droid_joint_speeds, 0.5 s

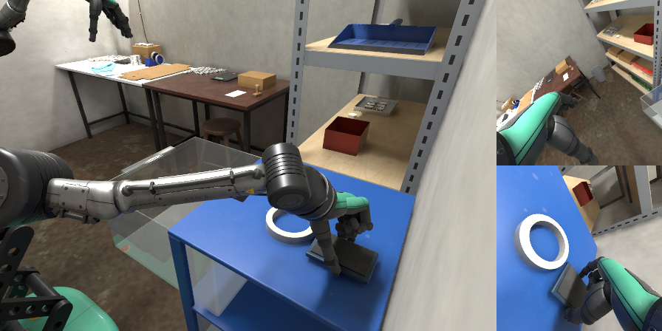R joints 14 56 37 49 54 -57 -66, 372 -814 238, 1 -41 -91, 100 0 1, 44, tips 15 6 125, 15 85 126, 6 44 69, -10 40 61, -21 39 55. L joints 85 7 -52 88 39 -110 55, 533 -32 513, 0 0 -100, -100 0 0, 96, tips 15 12 123, 21 -106 124, 4 -106 125, -13 -107 122, -28 -104 102. Torso joints 292. Camera 2 -873 605, 71 48 -51, 56 -83 -1

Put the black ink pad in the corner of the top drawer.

[-0.25, -0.12, 0.14, 0.62, 0.11, -0.34, 0.04, 0.69, -0.003, 0.000, -0.003, 0.000, 0.000, 0.000, 0.000, 0.000, -0.010, 0.000, 0.002, -0.006, -0.002, 0.002, -0.008, 0.00, 0.00, 0.00, -0.01, 0.00, 0.00, 0.00, 0.00, 0.000, 0.000, 0.000, 0.000, 0.000, 0.000, 0.000, 0.000, 0.000, 0.000, 0.000, 0.000, 0.000, 0.000, 0.000, 0.000]
